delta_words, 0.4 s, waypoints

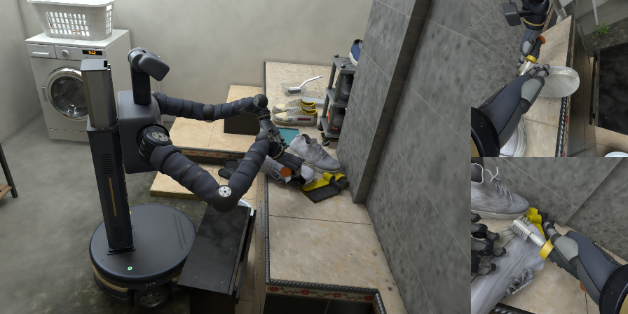R 283 822 1203, 14 98 13, 98 -13 -12, 0, tips 65 96 78, 21 42 88, 5 38 83, -11 38 76, -29 41 67. L 186 808 1382, 1 100 -9, -45 8 89, 29, tips 55 -104 74, 27 -143 97, 4 -153 102, -18 -145 98, -40 -123 85. Base. Camera 1564, 3 53 85, 100 -6 0

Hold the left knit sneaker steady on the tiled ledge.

R right 42 down 10 near 3 tipnear 5 cw 11 tipright 4t499499502i500499496m501500496r500500497l500499498 L left 1 down 8 away 2 tipaway 2 tipleft 2 close 2t500500500i501501500m500503504r500507507l500500500 B500500500
